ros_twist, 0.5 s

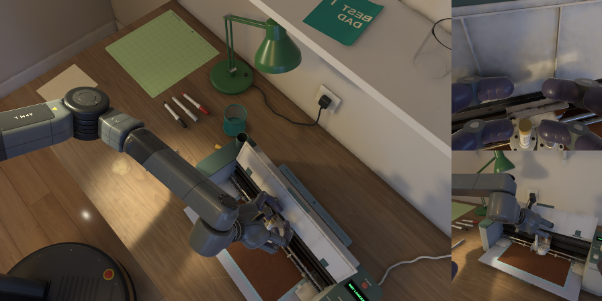R 589 -94 405, 40 89 -23, 92 -40 3, 151, tips 22 -87 176, 22 87 176, -22 87 176, -22 -87 176. L 822 271 165, 72 34 -61, 43 -90 0, 23, tips 22 22 156, 22 -21 156, -22 -21 156, -22 21 155. Camera 656 2 1122, 0 44 -90, 100 5 3

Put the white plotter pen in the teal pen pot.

right_twist: {linear: {x: 0.000, y: 0.000, z: 0.000}, angular: {x: 0.00, y: 0.00, z: 0.00}}
right_gripper: {position: 0.151}
right_thumb: {thumb_x: 0.000, thumb_y: 0.000, thumb_z: 0.000}
right_index: {index_x: 0.000, index_y: 0.000, index_z: 0.000}
right_middle: {middle_x: 0.000, middle_y: 0.000, middle_z: 0.000}
right_ring: {ring_x: 0.000, ring_y: 0.000, ring_z: 0.000}
left_twist: {linear: {x: 0.000, y: 0.000, z: 0.000}, angular: {x: 0.00, y: 0.00, z: 0.00}}
left_gripper: {position: 0.011}
left_thumb: {thumb_x: 0.000, thumb_y: -0.013, thumb_z: 0.000}
left_index: {index_x: 0.000, index_y: 0.014, index_z: 0.000}
left_middle: {middle_x: 0.000, middle_y: 0.014, middle_z: 0.000}
left_ring: {ring_x: 0.000, ring_y: -0.013, ring_z: 0.000}
